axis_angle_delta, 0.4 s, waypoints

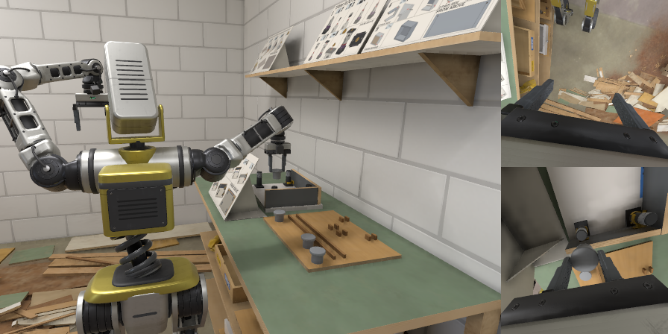R 416 -575 1036, -1 0 -100, -8 -100 0, 49. L 374 153 1246, 0 0 -100, 0 100 0, 110. Base. Camera -930 -49 1371, 94 -28 -22, -28 -96 1

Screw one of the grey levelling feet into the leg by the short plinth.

right position: 2.3 0.1 -3.0; rotation: -0.39 -0.78 0.48 0.6; gripper: 4.4
left position: 0.0 0.0 0.0; rotation: -0.42 0.91 -0.05 0.1
base: 0.0 0.0 0.0
